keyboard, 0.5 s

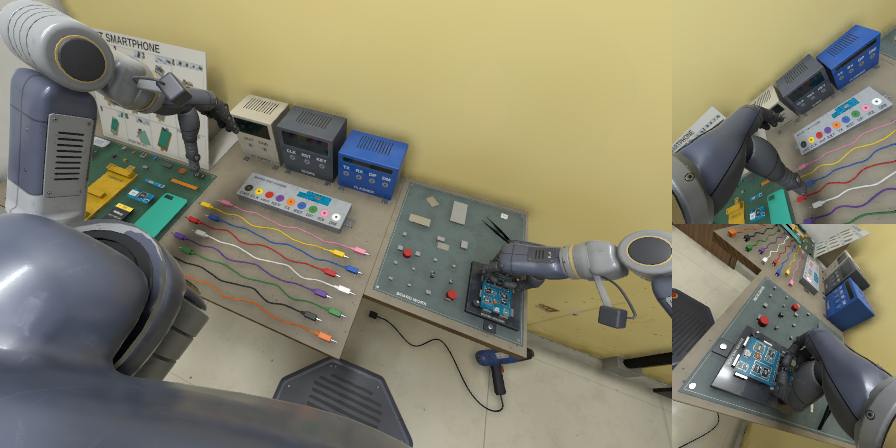R 348 551 222, -3 100 2, -88 -3 47, 2, tips 18 34 106, 19 57 108, 7 45 65, -10 41 58, -22 41 52. L -229 335 407, 0 100 0, -37 0 -93, 96, tips 15 12 123, 21 -106 124, 4 -106 125, -13 -107 122, -28 -104 102. Base. Camera 571, 0 83 56, 100 0 0

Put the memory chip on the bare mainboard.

R> z5 thumb -1 -8 2 index -1 8 2 ring 0 -1 0
